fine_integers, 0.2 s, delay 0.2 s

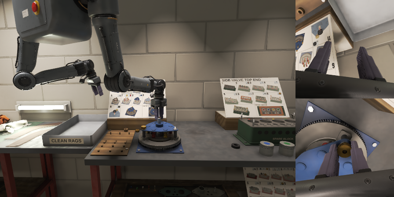R 471 -236 117, 0 0 -100, 94 -34 0, 27. L 365 198 259, 32 -5 -95, 14 99 0, 52. Base. Camera -397 -722 419, 82 54 -18, 55 -84 -2
47056,-23589,11713,25706,18013,-15,2675,36544,19803,25906,1996,28043,-385,5245,0,0,0

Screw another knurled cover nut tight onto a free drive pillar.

47039,-23545,11706,30663,6719,-42,0,36548,19828,25930,1998,28042,-384,5245,-1,-1,2
